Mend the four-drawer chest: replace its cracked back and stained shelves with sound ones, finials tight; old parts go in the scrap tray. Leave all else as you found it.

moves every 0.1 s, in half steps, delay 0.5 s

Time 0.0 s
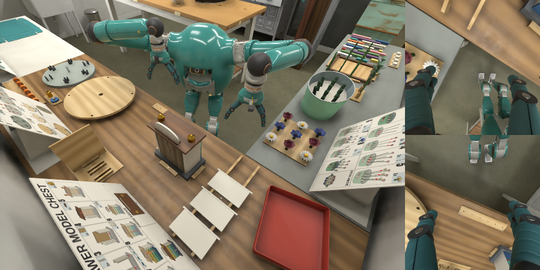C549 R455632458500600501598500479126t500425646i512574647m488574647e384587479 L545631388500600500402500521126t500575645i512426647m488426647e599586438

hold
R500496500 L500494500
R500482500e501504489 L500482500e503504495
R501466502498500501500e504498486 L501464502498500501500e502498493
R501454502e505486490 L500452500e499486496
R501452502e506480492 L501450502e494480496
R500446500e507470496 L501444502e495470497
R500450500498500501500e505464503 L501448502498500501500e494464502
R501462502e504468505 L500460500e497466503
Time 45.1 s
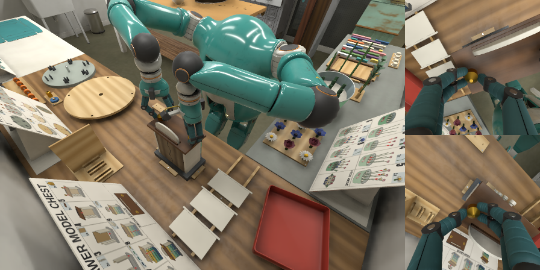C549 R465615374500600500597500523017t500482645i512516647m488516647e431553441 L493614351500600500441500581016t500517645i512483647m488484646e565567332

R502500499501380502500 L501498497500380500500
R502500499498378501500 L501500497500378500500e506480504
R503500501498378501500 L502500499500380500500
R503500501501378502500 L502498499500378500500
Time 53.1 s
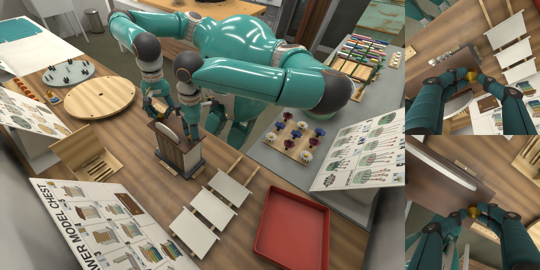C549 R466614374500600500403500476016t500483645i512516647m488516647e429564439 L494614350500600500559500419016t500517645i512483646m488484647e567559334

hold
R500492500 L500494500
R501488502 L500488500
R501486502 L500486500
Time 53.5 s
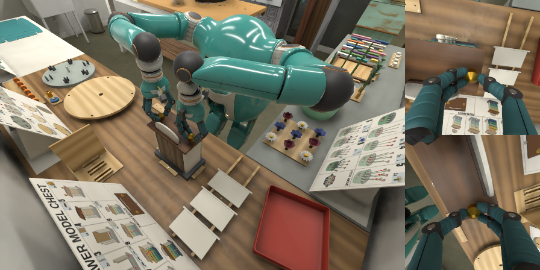C549 R466614375500600500415500447016t500483645i512516647m488516647e429565439 L494614350500600500581500442016t500517645i512483646m488483647e568558335

R500488500 L501488502
L500492500
hold
R500500500
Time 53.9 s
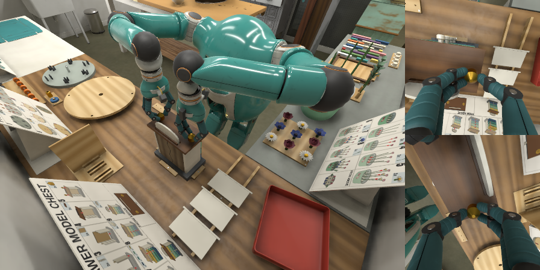C549 R466613375500600500415500447016t500483645i512516647m488516647e429564439 L494612350500600500581500442016t500517645i512483646m488483647e568557335

hold
hold
hold
hold
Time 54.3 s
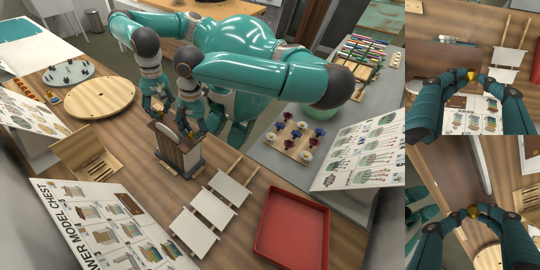C549 R466611375501600500415500447016t500483645i512516647m488516647e429563439 L494611350500600500581500442016t500517645i512483646m488483647e568556335

L500502500
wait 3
R502500508500510500500 L511500507500510500500
R507500515500524500500 L523500514500524500500
R510500526500544500500 L539500523500540500500e533496498
R513500536500560500500 L553500534500556500500e546496498
R516500543500574500500 L568502541500574500500e556502497
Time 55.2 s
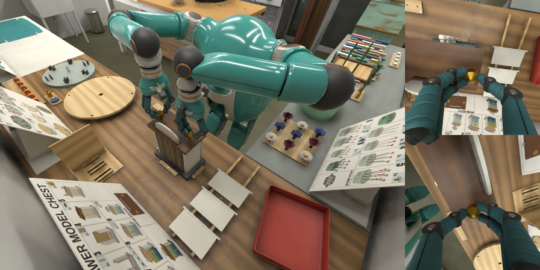C549 R466611375500600500415500447016t500483645i512516647m488516647e429563439 L494611350500600500581500441016t500517645i512483646m488483647e568557335

R518500549500584500500 L576510547500586500500e562506497
R518502551502588499500 L569540545502588499500e551518496
R518500551502588499500 L557564541500586500500
R517508547499588498500 L542586533499580498500
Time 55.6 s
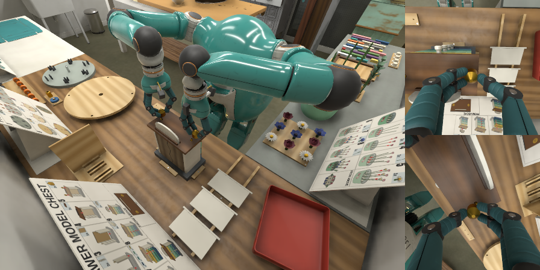C549 R468612380500600500403500474016t500483645i512516647m488516647e427562442 L502611355500600500562500421016t500517645i512483646m488483647e574556334

R518520545499588498500 L529600524499574498500
R517534539502588499500 L515606514502564499500
R516548531502588499500e496498508 L506606506500552500500
R517560526499588498500e497502503 L503604501500544500500
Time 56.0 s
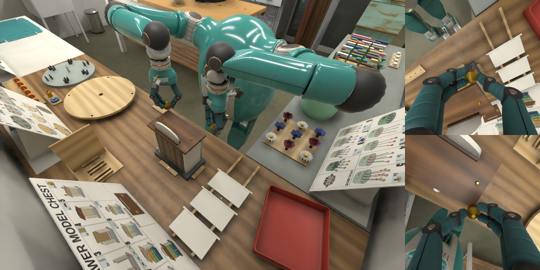C549 R472612390499600500407499536016t500483645i512516647m488516647e425558448 L517619364499600500502500400016t500517645i512483646m488484647e586560333

R516564524499588498500 L501594502500540500500e486548494
R513576521500588500500 L500576500500530500500
R509586514500584500500 L499552498498520501500
R502598508499580498500 L500538500
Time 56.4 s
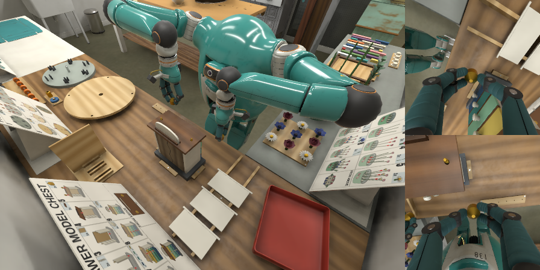C549 R475617398499600500441499581016t500483645i512516647m488516647e423557451 L521638368500600500459500409016t500517645i512483646m488483647e585572331

R499600503499574498500 L500524500500502500500
R498590501500564500500 L500512500
R500576500500554500500
R500556500500538500500
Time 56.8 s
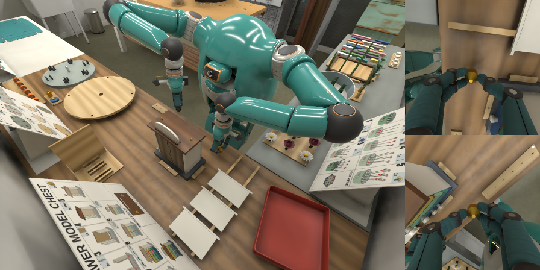C549 R479632403499600500502500600016t500483645i512516647m488516647e423561450 L521656368500600500437500422016t500517645i512483646m488483647e583581330

R498540501500524500500
R498528501498512501500
R500522500
hold
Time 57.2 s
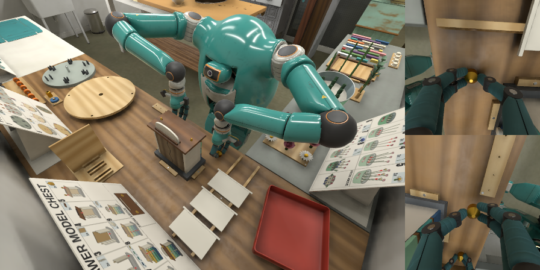C549 R479653404499600500551500586016t500483645i512516647m488516647e422572446 L521661368500600500435500424016t500517645i512483646m488484647e583583330

R500504500
L500502500500500500500
hold
Rt500507497i500495498m500495498 Lt500494498i500504499m500506498
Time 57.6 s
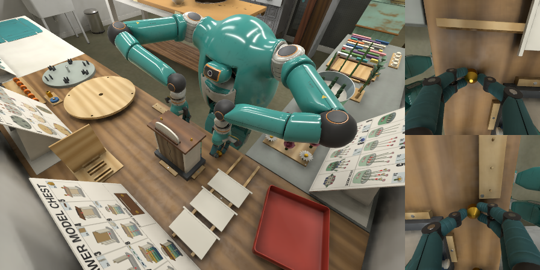C549 R478661404499600500564500577016t500483645i512516647m488516647e422577445 L521661368500600500435500424016t500517645i512484646m488484647e583583330

Rt500502499i500498499m500498499 Lt500498499i500501499m500502499
Rt500499500i500501500m500501500 Lt500501500i500499500m500499500
Rt500498500i500502500m500502500 Lt500502500i500498500m500498500
Rt500497500i500503500m500503500 Lt500503500i500497500m500497500
Rt500496500i500504500m500504500 Lt500504500i500496500m500496500
Rt500495500i500506500m500506500 Lt500505500i500495500m500495500
Rt500497500i500504500m500504500 Li500497500
Lt500502500m500498500
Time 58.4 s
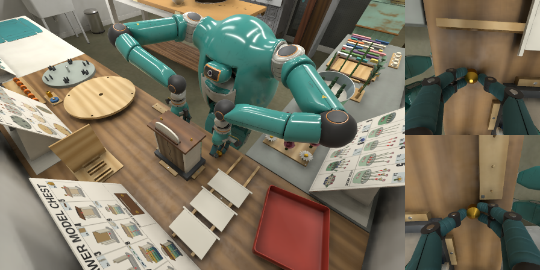C549 R479662404499600500564500577019t500481645i512517647m488517647e422577445 L521661368500600500435500424019t500519646i512482646m488482647e583583330

hold
hold
hold
R500498500 L500498500t500504500i500495501m500496500
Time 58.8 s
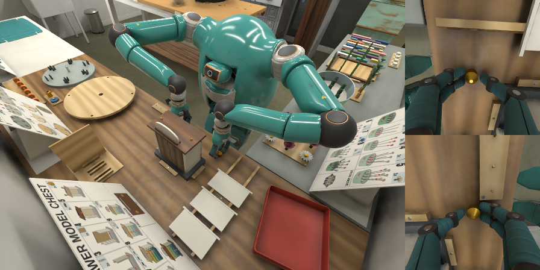C549 R479662404499600500564501577029t500476645i512522647m488522647e422577445 L521661368500600500435500424029t500524646i512478646m488478647e583583330

R499486504e499484503 L505484503t500513500i500487501m500487500
R499472509t500504500i500496500m500496500 L509468503t500520500i500479500m500480500
R494454513t500505500i500495500m500495500 L511448503t500525500i500475500m500475500
R487440512i500495500m500495500 L509430501t500527500i500473500m500473500
R476428510t500501500i500499500m500499500 L506412500t500525500i500474500m500474500e519442507
R464420507t500504499i500497499m500496499 L506404500i500483499m500483499e520438510
R460414506t500501500i500499500m500499500 L506398500t500509499m500491499
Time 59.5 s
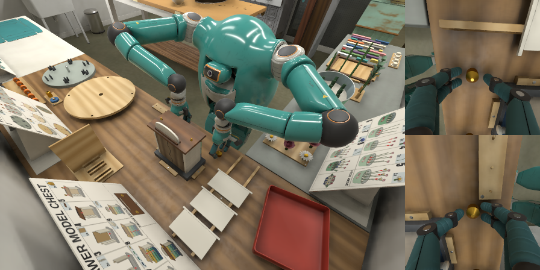C549 R478658405499600500564501577027t500478645i512521647m488521647e422574446 L522656368500600500435500424059t500539646i512463647m488463647e584581330

R460412506t500504499i500496499m500496499 L504396499
R461414508t500499500i500501500m500501500 L499398498
R460414506t500502500i500498500m500498500 L491400497
R462420506t500499501i500501501m500501501 L468410493
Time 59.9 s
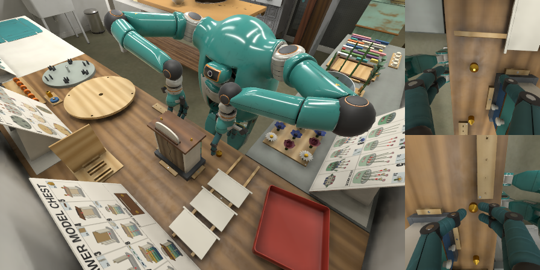C549 R473644407499600500564501577020t500481645i512518646m488518647e419565454 L524640368500600500435500424113t500565646i512436647m488436647e588570331

R466428507 L443426491
R474446504e504474526 L420450488e425478501
R484466501 L405470484
R492484501 L400484484500500500500
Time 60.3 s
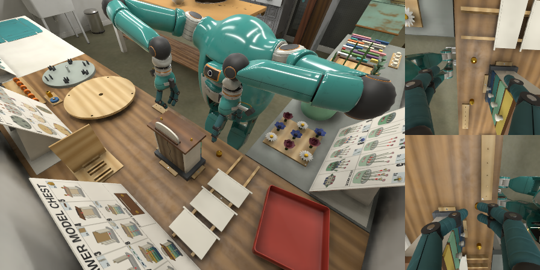C549 R465625408499600500564501577017t500483645i512516646m488516646e417556465 L523618368500600500435500424118t500568645i512433646m488433647e591560334

L400490484
L405492484
L414494488
L436496491
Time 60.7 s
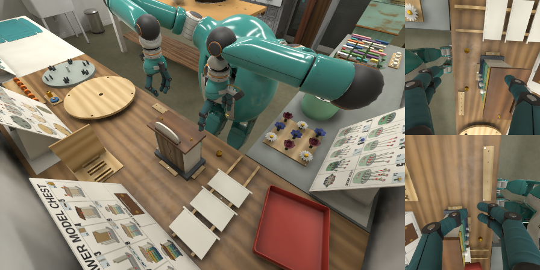C549 R459613409499600500564500577018t500482646i512517647m488517647e418551472 L508606366500600500435500424118t500569645i512433646m488433647e576555335

L458496493
L480498496
hold
hold
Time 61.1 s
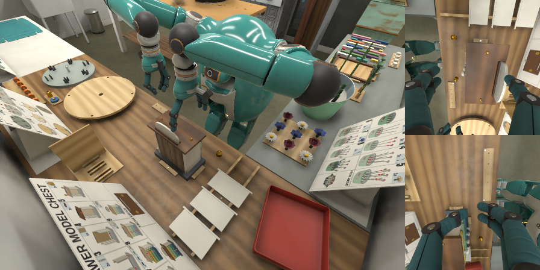C549 R459612409499600500564500577018t500482646i512517647m488517647e418550472 L485604362501600500435501424118t500569645i512433646m488433647e557556337

hold
L499514498
L499530498
L500542500
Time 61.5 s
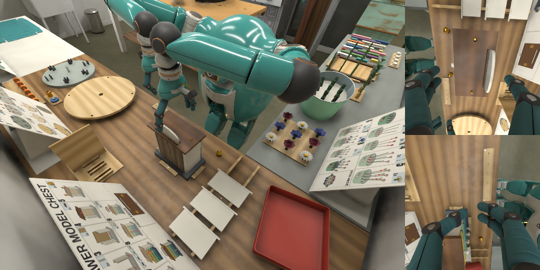C549 R459613409499600500564500577018t500482646i512517647m488517647e418550472 L481603362500600500435500424118t500569645i512433646m488433647e552556339

L500546500
L500546500
L498544501501502502500
L500536500
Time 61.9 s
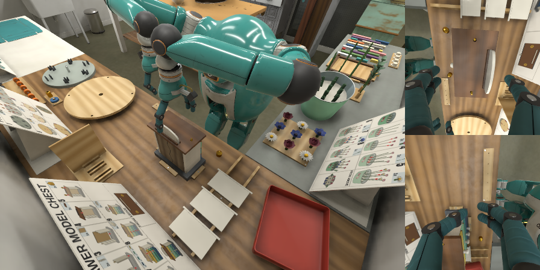C549 R459613409499600500564500577018t500482646i512517647m488517647e418550472 L481606362500600500435500424118t500569645i512433646m488433647e552557339

L500528500
L500516500
hold
hold
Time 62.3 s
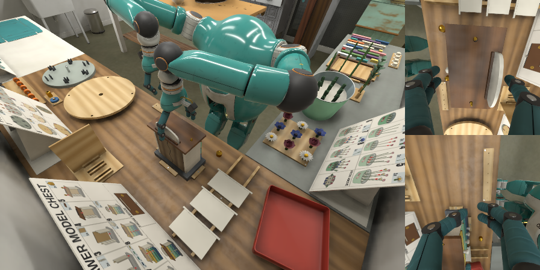C549 R459613409499600500564500577018t500482646i512517647m488517647e418550472 L481616362500600500435500424118t500569645i512433646m488433647e552562337

Lt500494500i500505500m500504500
Lm500505500
Lt500495500i500505500
Lt500497500i500505500m500504500
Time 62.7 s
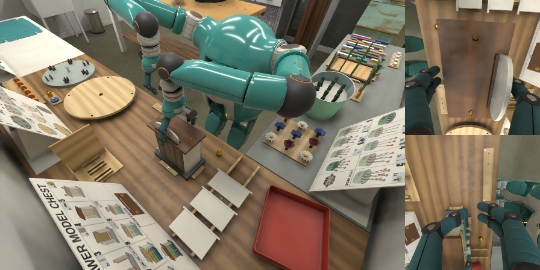C549 R459613409499600500564500577018t500482646i512517647m488517647e418550472 L481620362499600500434500425118t500569645i512434646m488433647e552564337

Li500505500m500504500
Lt500498500i500505500m500504500
Lt500497500i500505500m500504500
Lt500502500i500501500m500505500
Lt500502500
Lt500496501i500503501m500501501
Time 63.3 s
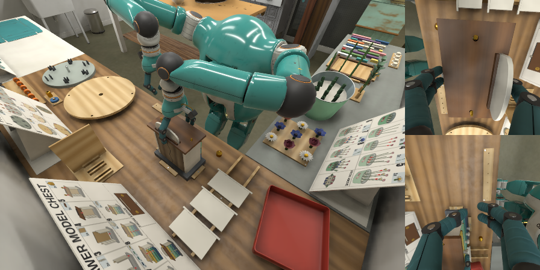C549 R459613409499600500564500577018t500482646i512517647m488517647e418550472 L481620362499600500434500425102t500561645i512443646m488442647e552564337

Lt500488502i500509501m500506501
Lt500481501i500514501m500512501
Lt500481501i500515501m500515501
L500500500t500481501i500516501
Lm500515501
hold
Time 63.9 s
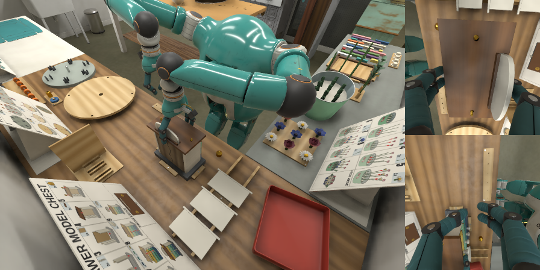C549 R459613409499600500564500577018t500482646i512517647m488517647e418550472 L481620362499600500434500425099t500560646i512444647m488444647e553564337

hold
L500492500
L500484500
L500478500
L500476500
L500474500
L500476500
L500486500
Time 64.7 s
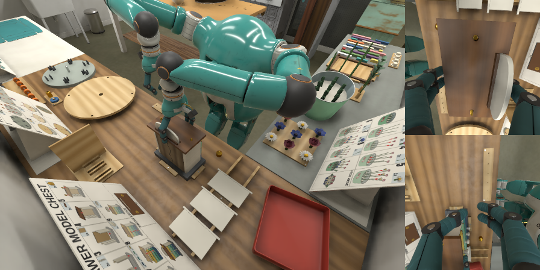C549 R459613409499600500564500577018t500482646i512517647m488517647e418550472 L481618362499600500434500425099t500560646i512444647m488444647e553564337

hold
hold
R508500487 L516498499
R520500471 L537498497e535490491
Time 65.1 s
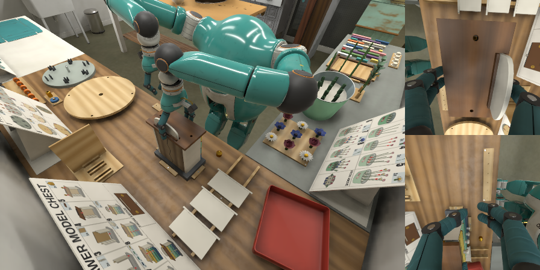C549 R459613409499600500564500577018t500482646i512517647m488517647e418550472 L481613362499600500434500425099t500560646i512444647m488444647e553561337

R535500451 L563498494
R544500435 L584496494
R553500422 L597494496
R556500419 L601496495
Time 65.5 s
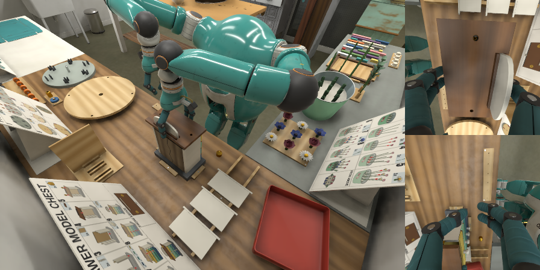C549 R459613408499600500564500577018t500482646i512517647m488517647e418550470 L482613362499600500434500425099t500560646i512444647m488444647e554561337

R559504420e553498416 L604496496
R561508422e557500421 L603498494
R561510428e557504427 L603508492
R556514440 L599524489
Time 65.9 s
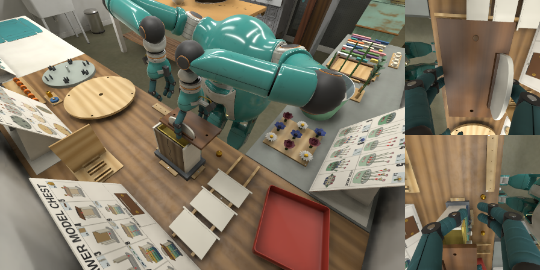C549 R470613393499600500564500577018t500482646i512517647m488517647e424550455 L502612360499600500434499425099t500560646i512444647m488444647e570559334

R542510455 L589540484
R527506473 L579556479
R512504486 L572570477
L564576477
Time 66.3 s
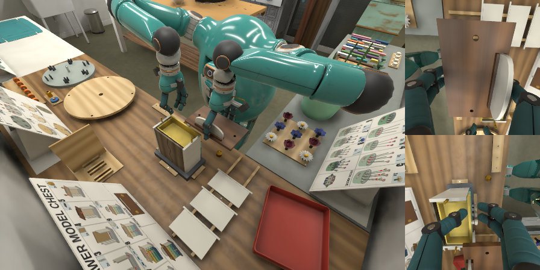C549 R482615377499600501564500577018t500482646i512517647m488517647e436551437 L524613359499600500434499425099t500560646i512444647m488444647e593559335

L555582480
L545590483
L528594489
L513592494
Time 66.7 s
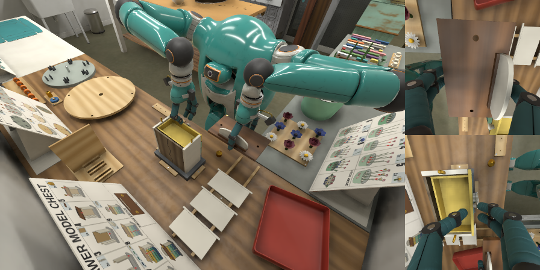C549 R488616371499600500564500577018t500482646i512517647m488517647e442552430 L539624355499600501434500425099t500560646i512444647m488444647e613562340

L503576497e485522486
L500556500
L498538501
L501528502
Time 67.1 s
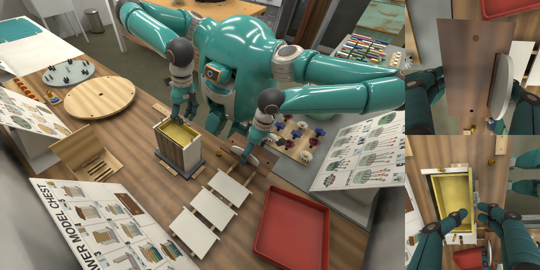C549 R488616371499600500564501577018t500482646i512517647m488517647e442552430 L549643351499600501434500425099t500560646i512444647m488444647e621566344

L500512500
L500502500
hold
hold
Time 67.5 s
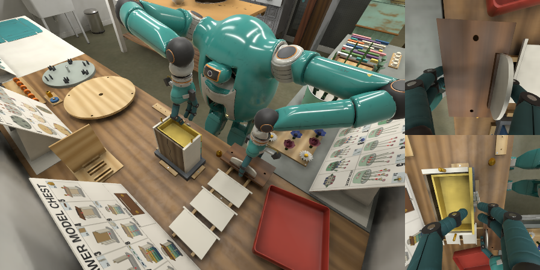C549 R487616371499600500564501577018t500482646i512517647m488517647e442552430 L549657351499600501434500425099t500560646i512444647m488444647e619570341

R500514500499502498500 L500500500t500491501i500508501m500507501
R499526498 Lt500499500i500500501m500500501
R499532498502502499500 Lt500501500i500499500m500499500
R500528500t500505500i500495500m500495500 L500498500t500503500i500498500m500498500
R501516502i500494500m500494500 L500486500t500504500i500497500m500497500
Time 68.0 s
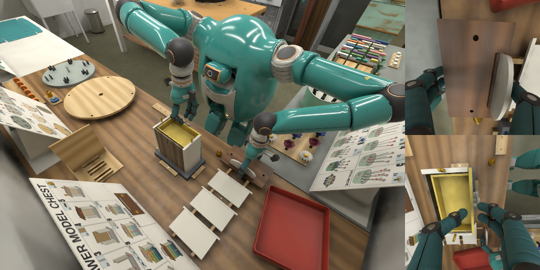C549 R487616371499600500564501577018t500482646i512517647m488517647e442552430 L549658351499600501434500425099t500560646i512444647m488444647e618571341

Rt500505500m500494500 L500468500t500505500i500493500m500494500
R500500500t500505500i500494500m500494500 L500446500t500503500i500494500
Rt500505500i500494500m500494500 L499428503t500501500m500496499
Rt500506500i500494500m500494500 L487416506t500499500
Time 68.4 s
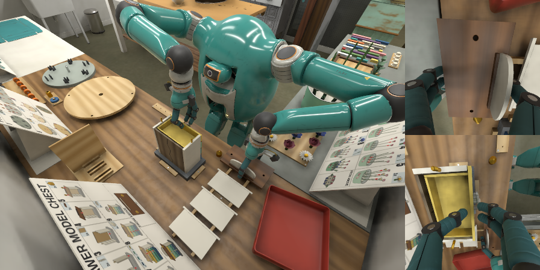C549 R487622371500600501565500576016t500483646i512516647m488516647e441555429 L549658351499600501434500424103t500562646i512442647m488442647e618571341

Rt500503498i500497498m500496498 L474412510t500492500i500503499m500502499
Rt500509495i500493496m500492496 L457418518t500486500i500511500m500511500
Rt500515492i500489494m500488494 L446426521i500511500m500512500
Rt500517492i500488495m500488494 L445434524i500512500m500512500e443484474
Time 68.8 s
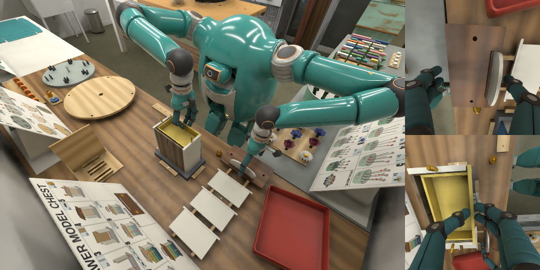C549 R487622371500600501565500576004t500489646i512510647m488510648e441556429 L549647351499600500434499425113t500567645i512436647m488437647e621567343

Ri500488495m500488494 L450442522t500496500i500511500m500512500
L463458516t500497500i500511500m500512500
Rm500487494 L476472510t500495500i500512500m500512500
L489486506t500493500i500512500m500512500
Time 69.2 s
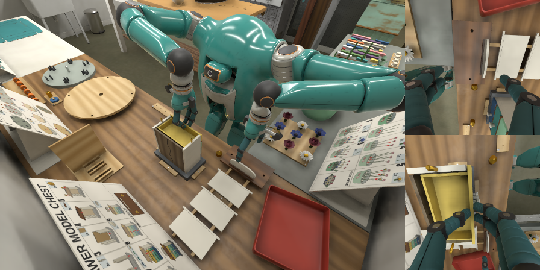C549 R488623371500600501565500576001t500490645i512508646m488508647e441556429 L541630354499600500434500425093t500555646i512444647m488445647e615564341

Lt500491500i500512500m500512500
Lt500491500i500512500m500512500
Lt500491500i500512500m500512500
Lt500488500i500512500m500512500
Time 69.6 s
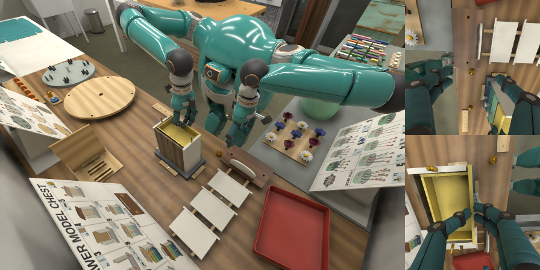C549 R487622371500600501565500576001t500490645i512508647m488508647e441556429 L533620358499600500434500425075t500550646i512457647m488458647e605561337

Lt500488500i500512500m500511500
Lt500488500i500506500m500505500
Lt500488500i500505500m500504500
Lt500494500i500502500m500501500
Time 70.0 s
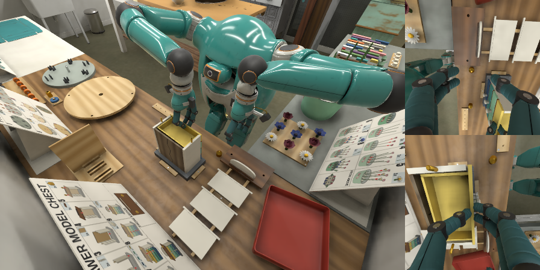C549 R488622371500600501565500576001t500490645i512508647m488508647e441556429 L532619358499600500434500425048t500538646i512473647m488474647e605561337

Lt500497499i500505499m500505499
Lt500498500i500501500m500501500
R500490500 Lt500497499i500502499m500502499
R500478500 Lt500491497i500506498m500505498
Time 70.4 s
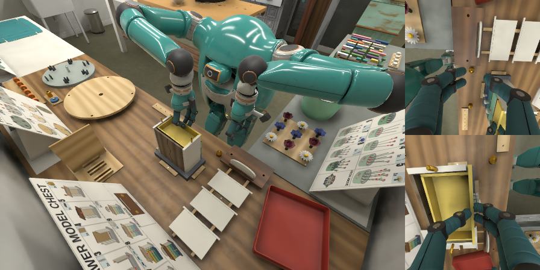C549 R487622371500600501565500576001t500490645i512508647m488508647e441556429 L532620358499600500434500425027t500525646i512481647m488481647e605561337

R500466500 Lt500496500i500499500m500499500
R500460500 Lt500497499i500503499m500503499
R500456500 Lt500503502i500496501m500497501
R500456500 Lt500501501m500498501
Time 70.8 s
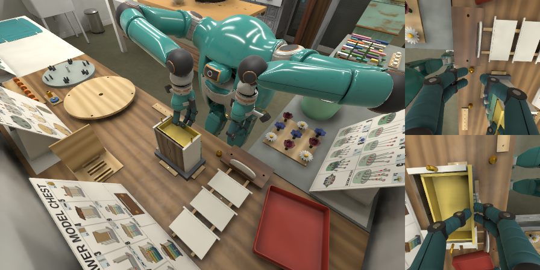C549 R487622371500600501565500576001t500490645i512508647m488508647e441555429 L532620358499600500434500425020t500521645i512484647m488484646e605561337

R500460500 Li500497501
R500468500
R500480500
hold
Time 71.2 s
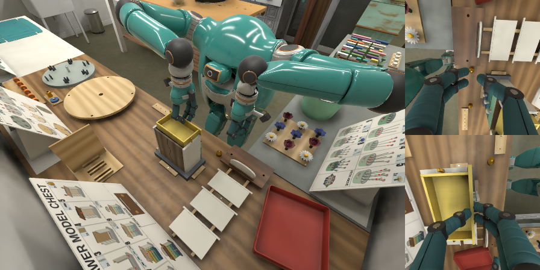C549 R487614371500600501565500576001t500490645i512508647m488508647e442552430 L532620358499600500434500425014t500517644i512486646m488486645e605561337

hold
R490500488
R477500474
R460502454
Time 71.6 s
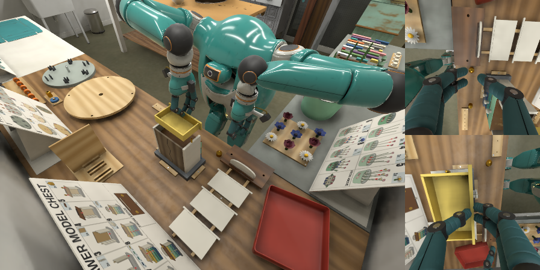C549 R488607371500600501565500576001t500490645i512508647m488508647e443549431 L532620358499600500434500425017t500518645i512484647m488484646e605561337

R448500437
R441500427500498500500
R438500425
R440506429
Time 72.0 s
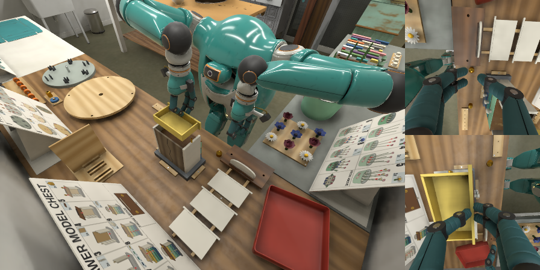C549 R485607369500600501565500576001t500490645i512508647m488508647e443549431 L532620358499600500434500425017t500518645i512484647m488484646e605561337

R443510432
R453532444
R466564458
R476588472
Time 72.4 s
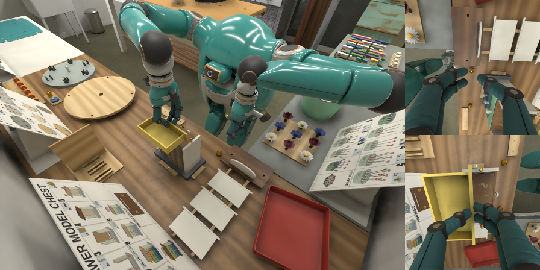C549 R471607352501600501564499577001t500490645i512508647m488508647e449554424 L532620358499600500434500425017t500518645i512484647m488484646e605561337

R486596483
R495600491
R499604496500498500500
R499600498
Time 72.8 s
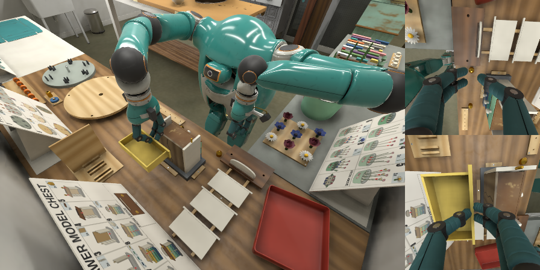C549 R462617342501600501564499577001t500490645i512508647m488508647e459563416 L532620358499600500434500425017t500518645i512484647m488484646e605561337

R499596498
R499582498
R500564500
R500544500
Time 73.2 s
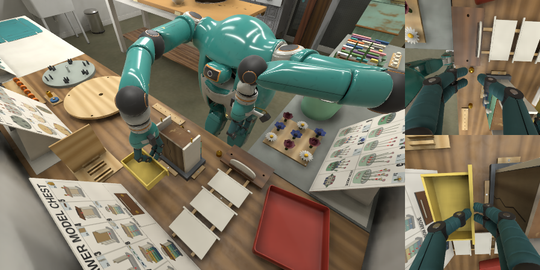C549 R461636340501600501564499577001t500490645i512508647m488508647e458574414 L532620358499600500434500425017t500518645i512484647m488484646e605561337

R498530501
R500518500
hold
hold
